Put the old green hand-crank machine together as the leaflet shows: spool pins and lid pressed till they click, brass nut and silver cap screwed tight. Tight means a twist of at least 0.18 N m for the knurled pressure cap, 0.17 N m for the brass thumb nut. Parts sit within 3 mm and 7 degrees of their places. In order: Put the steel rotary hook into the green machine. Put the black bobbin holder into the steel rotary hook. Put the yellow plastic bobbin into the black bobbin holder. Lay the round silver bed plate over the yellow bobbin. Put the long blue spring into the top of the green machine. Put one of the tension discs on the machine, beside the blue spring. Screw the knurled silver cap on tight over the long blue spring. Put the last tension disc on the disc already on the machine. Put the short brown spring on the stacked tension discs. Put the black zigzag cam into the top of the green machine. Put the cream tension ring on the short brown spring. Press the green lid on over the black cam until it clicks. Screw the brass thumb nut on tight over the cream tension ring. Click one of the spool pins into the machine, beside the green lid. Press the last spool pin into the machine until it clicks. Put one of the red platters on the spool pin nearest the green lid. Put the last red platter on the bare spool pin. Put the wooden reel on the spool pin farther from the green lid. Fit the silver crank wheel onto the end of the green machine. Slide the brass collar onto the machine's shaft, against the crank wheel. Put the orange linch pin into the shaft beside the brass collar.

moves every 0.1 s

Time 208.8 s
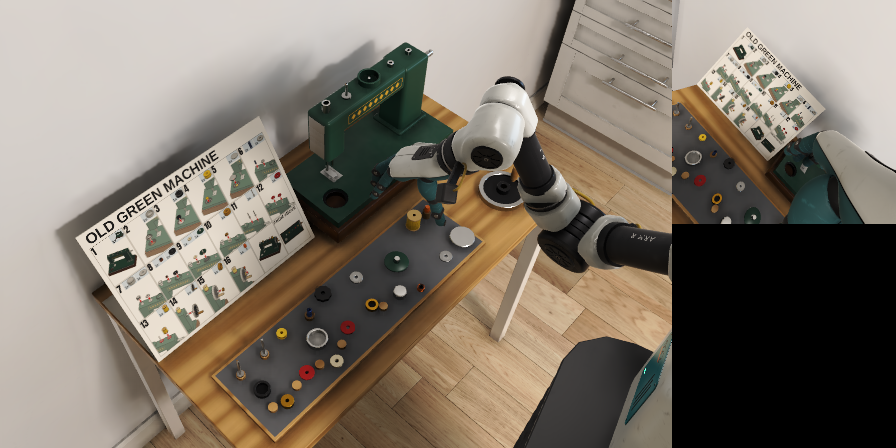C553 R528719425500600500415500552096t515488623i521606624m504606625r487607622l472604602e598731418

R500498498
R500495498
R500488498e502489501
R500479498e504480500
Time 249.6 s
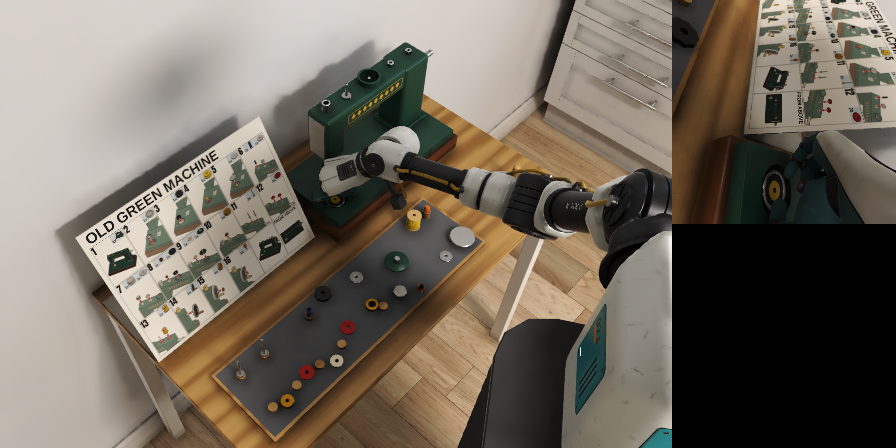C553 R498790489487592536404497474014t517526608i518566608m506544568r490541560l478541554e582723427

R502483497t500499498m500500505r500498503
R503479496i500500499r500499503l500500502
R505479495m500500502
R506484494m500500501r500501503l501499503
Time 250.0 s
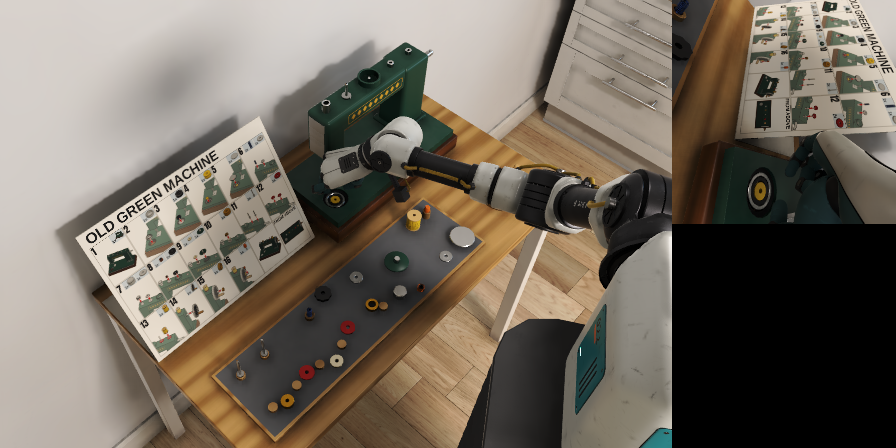C553 R499783488487592536404497474016t517525606i517568607m506544573r490540564l478541557e588722429

R504491495l501498503
Rm500500501l500499501
Rl500499501
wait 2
Rt500500501i500502502
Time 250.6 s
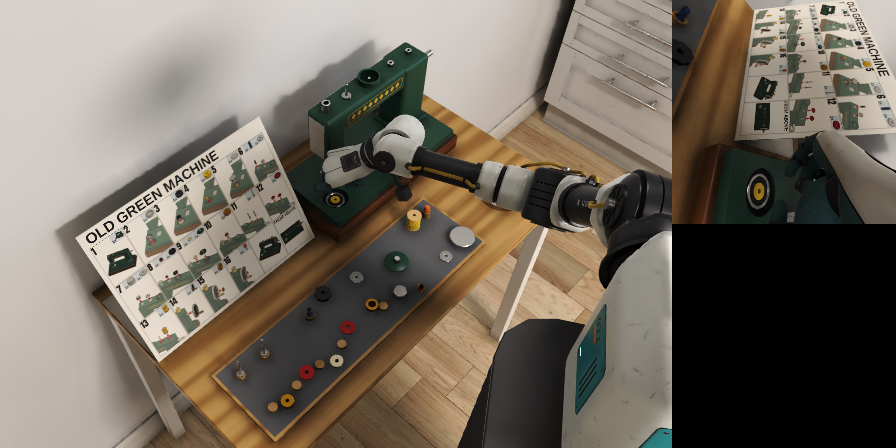C553 R500781487487592536404497474016t517525606i517568607m506544574r490540566l479539560e590721429

Rt500494509i498509511
Rt500481517i497523517
Rt500470515i498529513
Rt499470507i501522505
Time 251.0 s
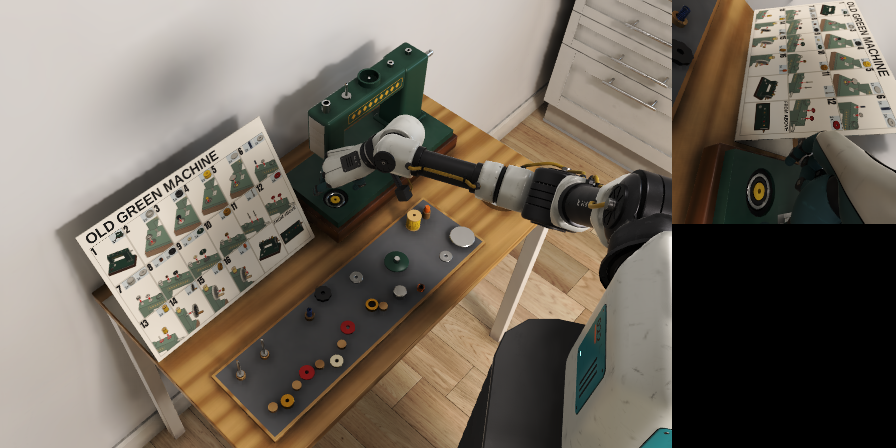C553 R500781487487592536404497474055t517501624i514597625m506544574r490540566l479539560e590721429

Rt498482500i501514499
Rt498492499
hold
hold
R505495497500501500500t500506501i500495501
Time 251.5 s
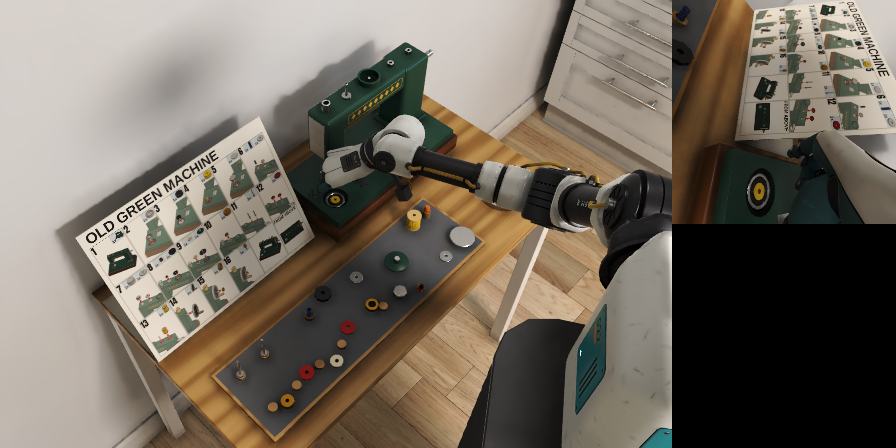C553 R500781487487592536404497474071t515488623i515605624m506544574r490540566l479539560e590721429

R511491494500504500500t500516501i500488501
R522486489501509500500t500515501i500488501
R532485485501513500500t500512500i500491499
R542490482501517500500i500498499
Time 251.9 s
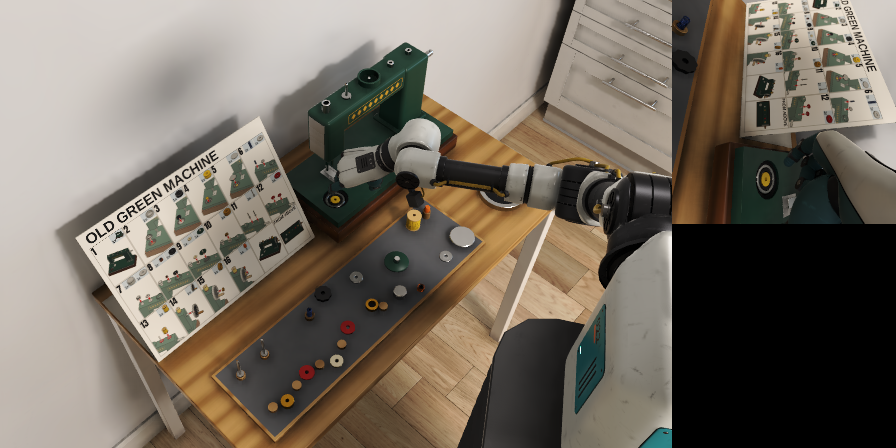C553 R508778484492592538401497484048t515504624i515590626m506544574r490540566l479539560e603720430

R548497483501519500500t500504500i500496500
R551504484501520499500t500506500i500495500
R553509486501520499500t501516499i501484500m500500498r500500498l500501498
R552511487501520500500t500506500i500494500m500500499r500500499l500501500
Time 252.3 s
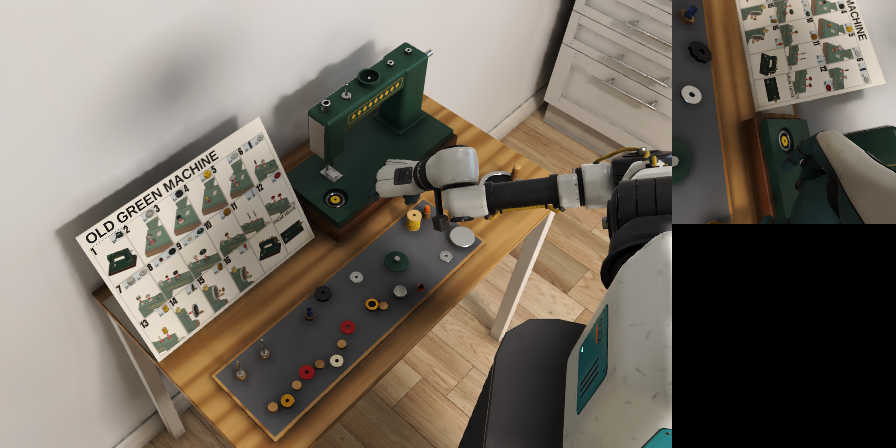C553 R531779477504592540401498514030t516517624i516579625m506544573r490541565l478539559e623712431

R553512486501520500500t500495500i500503500m500500501r499500500
R553512487501520499500m500500501r500500501
R553512487501520499500
R551512488501520499500
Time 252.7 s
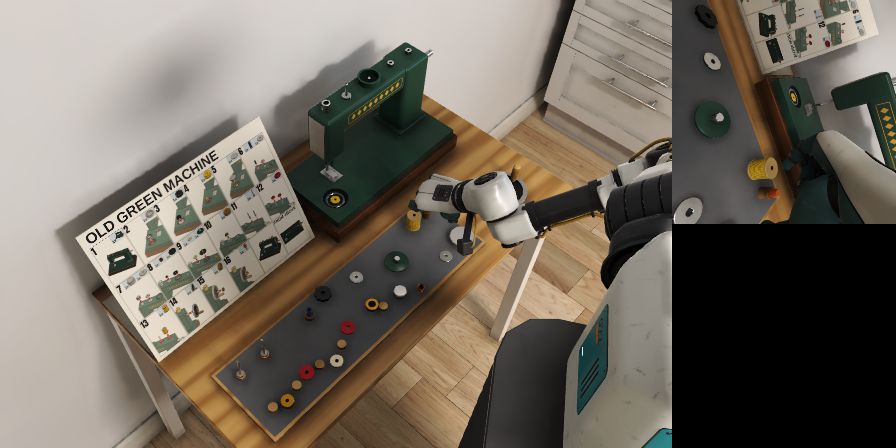C553 R553784471515591539409498540040t515509624i515585625m506544574r490540566l478540560e636703429

R547513489501518499500
R536515492500514499500
R524516494500510499500
R511514497500505500500
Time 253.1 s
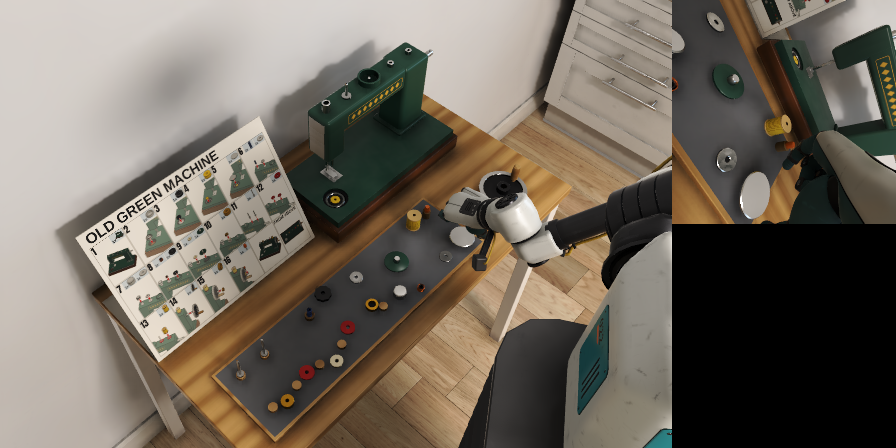C553 R567791468522591536417498556041t515509624i515585625m506544574r490541566l478540560e642704424

R503510499500502500500
R500505500
hold
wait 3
R498499499
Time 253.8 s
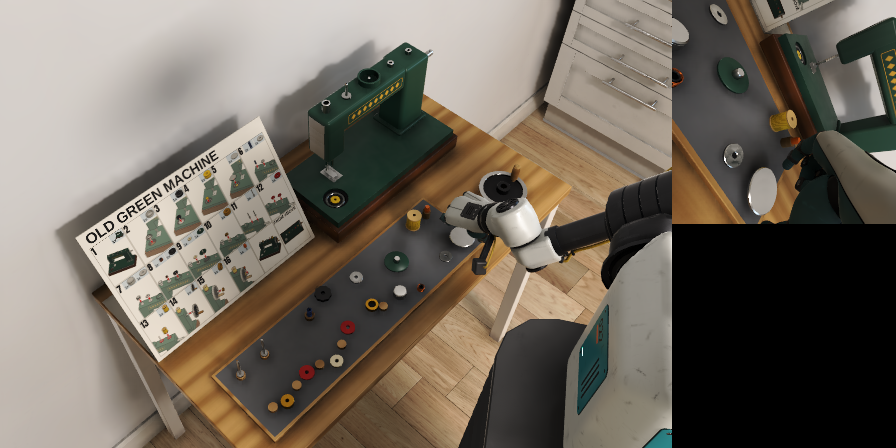C553 R567793468523591535418498557041t515509624i515585625m506544574r490541566l478540560e643707420

R497499500
hold
hold
hold
